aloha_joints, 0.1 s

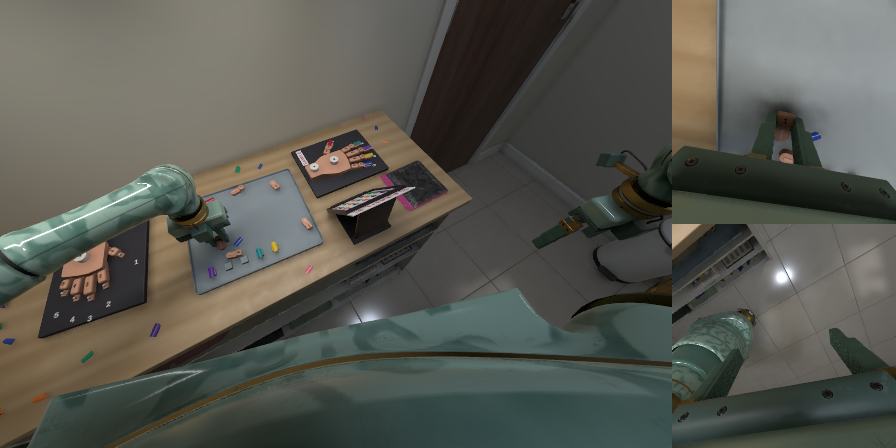R joints -47 56 57 124 115 -123 46, 236 -523 132, 0 0 -100, 0 -100 0, 110. L joints 62 47 -77 103 94 -100 -81, 444 232 20, 0 1 -100, 22 -97 -1, 20. Torso joints 329. Base. Camera 134 -14 548, 48 -10 -87, -21 -98 0
[1.083, 0.814, -1.344, 1.796, 1.647, -1.739, -1.416, 0.19, -0.813, 0.972, 0.994, 2.157, 2.012, -2.145, 0.808, 1.00, 0.329, 0.000, 0.000, 0.000]

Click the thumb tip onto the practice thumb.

[1.106, 0.823, -1.343, 1.818, 1.678, -1.764, -1.395, 0.00, -0.814, 0.972, 0.994, 2.157, 2.012, -2.145, 0.807, 1.00, 0.329, 0.000, 0.000, 0.000]
